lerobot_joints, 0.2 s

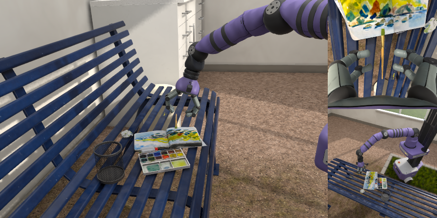R joints 12 84 36 43 -20 54 -52, 744 85 54, 7 33 -94, 55 78 31, 47, tips 18 -32 131, 18 32 131, -18 32 131, -18 -31 131. Torso joints 319. Camera -95 672 510, 78 -48 -39, -54 -84 -5
{"j1.pos": 11.6, "j2.pos": 84.4, "j3.pos": 35.5, "j4.pos": 43.1, "j5.pos": -19.8, "j6.pos": 53.9, "j7.pos": -52.2, "grip.pos": 37, "thumb_x.pos": 18.4, "thumb_y.pos": -31.6, "thumb_z.pos": 130.9, "index_x.pos": 18.4, "index_y.pos": 31.7, "index_z.pos": 130.9, "middle_x.pos": -18.4, "middle_y.pos": 31.6, "middle_z.pos": 130.6, "ring_x.pos": -18.4, "ring_y.pos": -31.5, "ring_z.pos": 130.9, "t1.pos": 318.7}

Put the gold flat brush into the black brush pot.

{"j1.pos": 10.8, "j2.pos": 86.3, "j3.pos": 35.4, "j4.pos": 40.9, "j5.pos": -19.7, "j6.pos": 53.6, "j7.pos": -52.6, "grip.pos": 29, "thumb_x.pos": 18.4, "thumb_y.pos": -24.1, "thumb_z.pos": 130.9, "index_x.pos": 18.4, "index_y.pos": 23.7, "index_z.pos": 130.9, "middle_x.pos": -18.4, "middle_y.pos": 23.1, "middle_z.pos": 130.6, "ring_x.pos": -18.4, "ring_y.pos": -23.0, "ring_z.pos": 130.9, "t1.pos": 318.7}
